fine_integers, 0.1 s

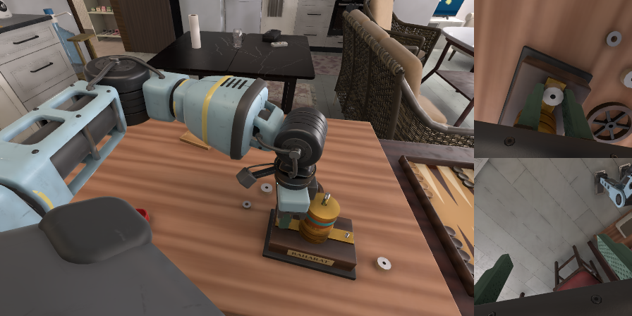R 14 -526 1052, 0 0 -100, 0 100 0, 110. L 462 153 878, 0 -1 -100, 82 57 0, 25. Base. Head 40 42. Camera 188 54 1291, 57 47 -67, 64 -77 0
1379,-52636,105226,1,-31408,43,11000,46199,15305,87768,14473,27802,-75,2462,0,0,0,6921,7338

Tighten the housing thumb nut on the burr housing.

1387,-52667,105220,5,-31409,39,11000,46251,15218,87782,14719,27629,47,19,-1,1,-1,6904,7339
